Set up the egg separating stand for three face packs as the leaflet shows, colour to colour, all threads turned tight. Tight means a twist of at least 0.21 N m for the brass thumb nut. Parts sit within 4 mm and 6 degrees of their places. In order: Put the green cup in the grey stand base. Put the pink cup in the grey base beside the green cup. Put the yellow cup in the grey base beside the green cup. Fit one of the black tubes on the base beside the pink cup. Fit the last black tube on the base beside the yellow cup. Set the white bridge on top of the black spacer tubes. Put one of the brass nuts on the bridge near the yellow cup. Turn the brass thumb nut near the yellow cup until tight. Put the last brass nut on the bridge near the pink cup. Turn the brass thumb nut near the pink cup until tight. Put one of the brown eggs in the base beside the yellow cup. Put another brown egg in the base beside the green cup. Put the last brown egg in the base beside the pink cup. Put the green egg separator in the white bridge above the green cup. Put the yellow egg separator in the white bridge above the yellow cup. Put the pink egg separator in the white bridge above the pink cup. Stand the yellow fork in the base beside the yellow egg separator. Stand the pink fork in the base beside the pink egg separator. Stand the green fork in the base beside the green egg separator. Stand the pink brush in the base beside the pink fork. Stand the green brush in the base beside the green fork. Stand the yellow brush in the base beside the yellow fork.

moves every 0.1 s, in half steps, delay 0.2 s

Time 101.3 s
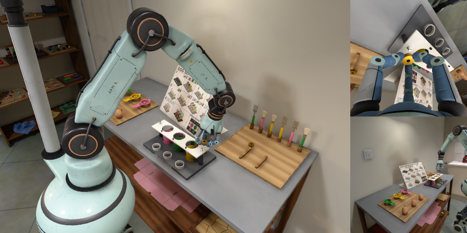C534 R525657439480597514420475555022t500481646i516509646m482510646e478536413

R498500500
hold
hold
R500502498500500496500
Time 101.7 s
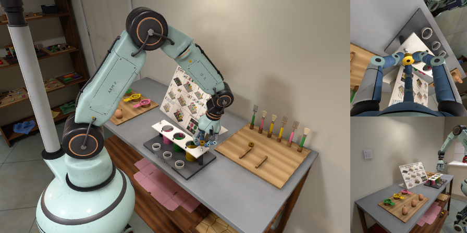C534 R524657438479597512418475552022t500481646i516509646m482510646e478535413

R498506496499500492500
R498510496497500490500
R498512498497500492500m508493496
R498516498
R500518498
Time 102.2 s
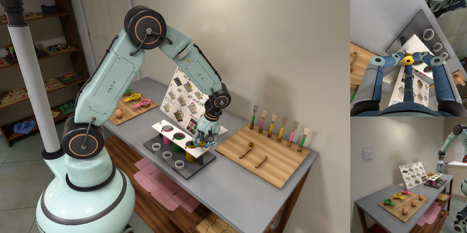C534 R523658438483598512417479552022t500481646i516509646m482510646e477534413

R502516500
R500514500
R500508500
hold
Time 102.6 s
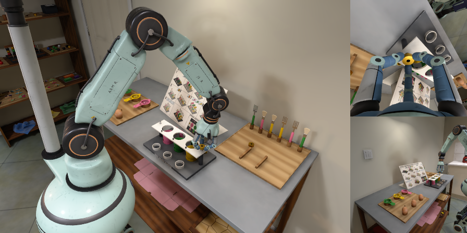C534 R523662438484598511417481552022t500481646i516509646m482509646e478535414

Rt500509497i491493496m510493495
Rt500510496i490492495m512492494
Rt500508497i492494496m509494496
R500502500t500503499i497498499m503498499
Rt500499500i501500500m499500500
Rt500496500i503501500m497501500
Rt500495500i504502500m495502500
Rm496502500
Ri504502500m498501500
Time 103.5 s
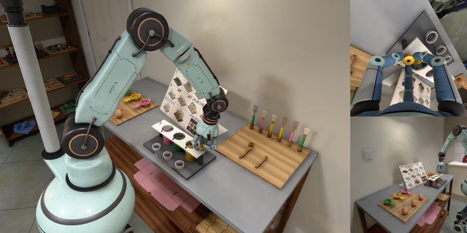C534 R523663438485598511417481552026t500479646i517510647m481511647e478536414

Rt500498500m500501500
R500500500500500498500
R500500500498500496500
R498500502493500493500
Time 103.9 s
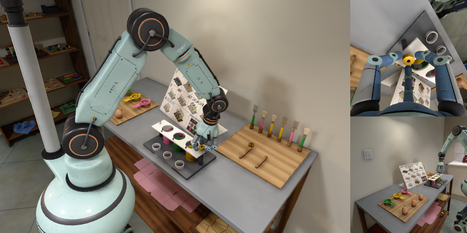C534 R523663438485598511417481552034t500475646i521512647m477512647e478536414

R496500502489500485500
R496502502486500479500
R498500502489500483500
R498500502493494489500i499499500m501500500
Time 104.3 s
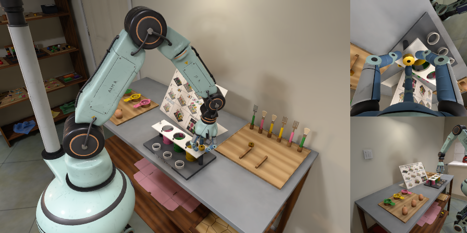C534 R523663438491599507416489553035t500474646i522513647m478513647e476534415

R500500500496462494500t500504499i495497498m505497498
R500500500498428498500t500505500i496498500m504498500
R500500500500412500500i496498500m504498500
R500500500502416500500t500504501i497499501m503498501
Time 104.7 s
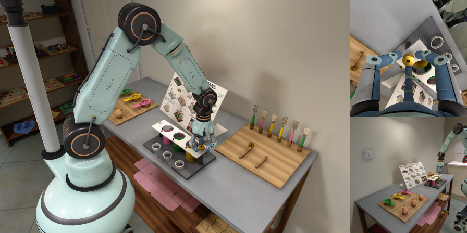C534 R523663438500600501410500543033t500475646i521512646m479512646e473533417

R500500500502448500500t500502500i496498500m504498500
Rt500499500i496498500m500501500
Rt500503499i498498499m503499499
R500500500500508500500t500507497i493495496m508496496
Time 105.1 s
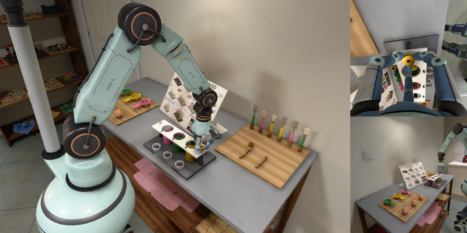C534 R523663438500600501401500489024t500480647i517510647m482510647e473533417

R500500500498546500500t500510497i490494495m511494495
R500500500498588500500
R500500500500608500500t500508497
R500500500500612500500t500509496i489494494m511493494
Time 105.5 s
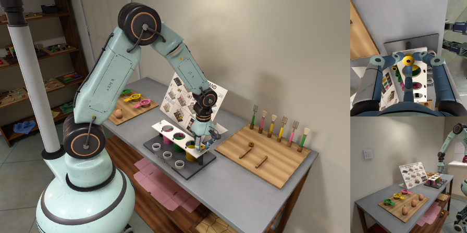C534 R523663438500600501400500502022t500481646i516509646m483510646e473533417

R500500500500612500500i487493494m512492494
R500500500500612500500t500511495i486493493m513491493
R500500498500612500500
R500500500498612500500m513492493
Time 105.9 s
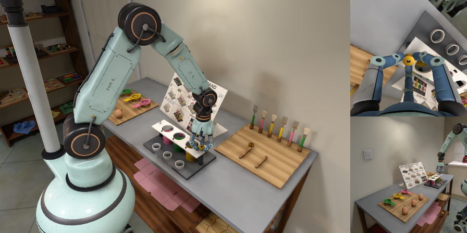C534 R523663438501600500433500574022t500481647i516509646m483510646e473533417

R500500500498610500500
R500500500500610500500
R500500500500612500500
R500500500500612500500
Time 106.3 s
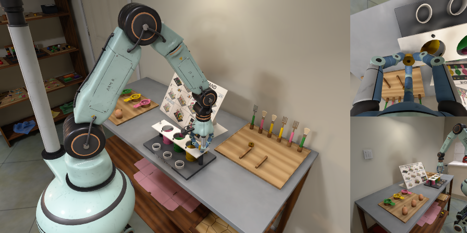C534 R523663438501600499509501600021t500482646i516510646m483510646e473533417

R500500500500612500500
R500500500500610500500
R500500500500612500500
R500500500498612500500
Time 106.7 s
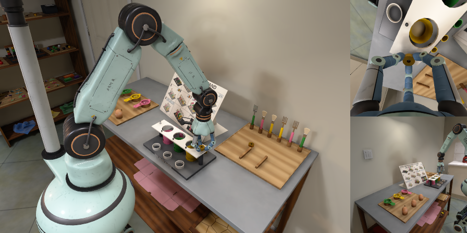C534 R523663438500600500580500561021t500482646i516510646m483510646e473533417

R500500500498612500500
R500500500500612500500
R500500498500610498500
R500500498500610500500
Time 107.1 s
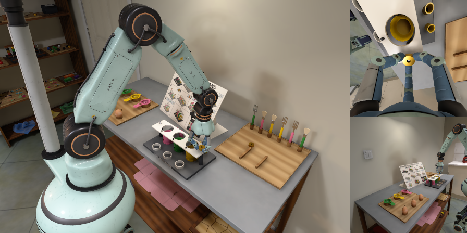C534 R523663438499600499598500482021t500482646i516510646m483510646e473533418

R500500500500610500500
R500500500498610500500
R500500500498610500500
R500500498500610500500
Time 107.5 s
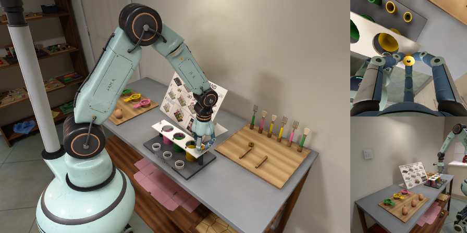C534 R523663438499600500553501415021t500481646i516509646m484510646e473533417

R500500498500612500500
R500500500498612500500
R500500500498612500500
R500500498500602500500
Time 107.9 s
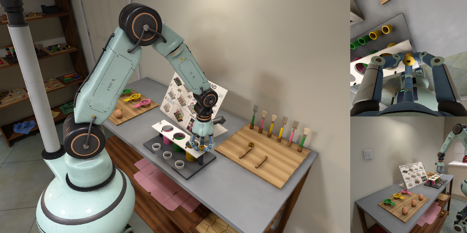C534 R523663438499600501474501403021t500481646i516509646m484510646e473533417

R500500498500564500500i485494492m513493493
R500500500500524500500
hold
Rt500507497i491496496m510496496
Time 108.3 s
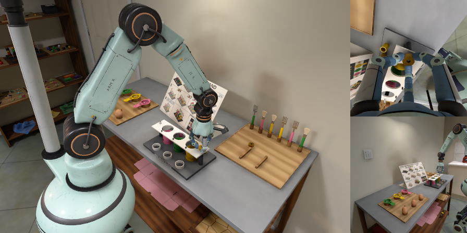C534 R523663438500600501419500442021t500481646i515510646m483510646e473533417

Rt500505498i493497497m508497497
Rt500502499i497499499m503499499
R500500498500492500500t500499500i501500500m499500500
R500500498500454500500t500497500i502501500m497501500
R500500500500414500500t500496500i503502500m497502500
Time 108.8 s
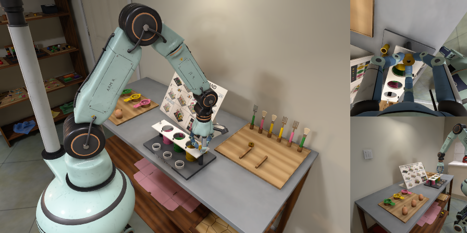C534 R523663438500600501418500443023t500481646i516510646m483510646e473533417

R500500500500394500500
R500500500500390500500m499501500
R500500500500390500500i502501500
R500500500502388500500t500499500i502500500
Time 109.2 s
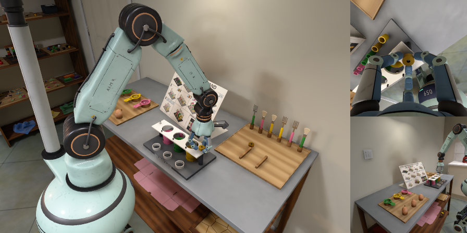C534 R523663438499600500458500409030t500477647i518512646m480512647e473533417

R500500500502388500500
R500500500500390500500m499500500
R500500500500390500500
R500500500500388500500
